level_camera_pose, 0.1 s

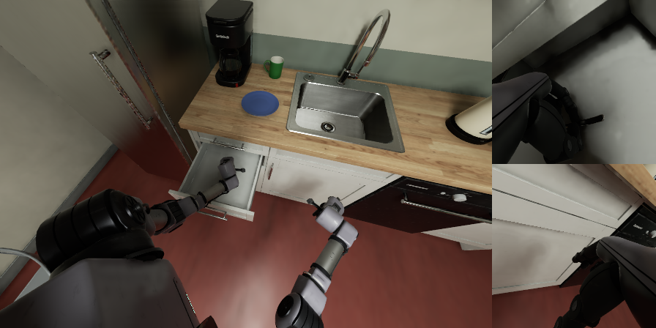R 378 798 221, 2 99 10, 81 -7 58, 96, tips 15 -12 123, 26 105 124, 5 106 125, -16 106 122, -40 102 103. L -89 886 478, 0 100 0, 11 0 -99, 0, tips 15 -37 108, 21 -51 110, 5 -44 69, -11 -41 62, -27 -39 56. Base. Camera 1519, 0 86 50, 100 0 0
R594699305502599510581493558096t500500500i500500500m500500500r500500500l500500500 L478722369500600500511500401000t500500500i500500500m500500500r500500500l500500500 B500500500

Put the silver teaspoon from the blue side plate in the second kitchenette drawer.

L478725370500600500511500401000t501497499i500505497m500500499r500500499l500500499
